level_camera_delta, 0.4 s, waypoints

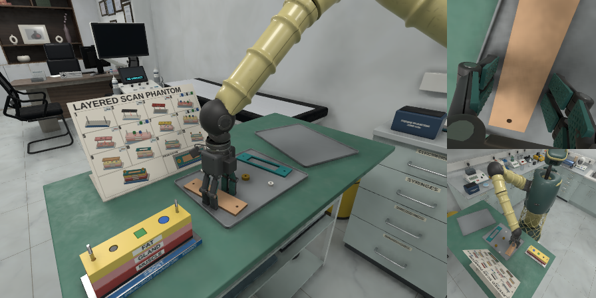R -19 409 531, 0 100 1, 65 -1 76, 68. Camera 431, -1 44 90, 100 2 0

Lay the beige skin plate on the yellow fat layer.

R500494500500500500475
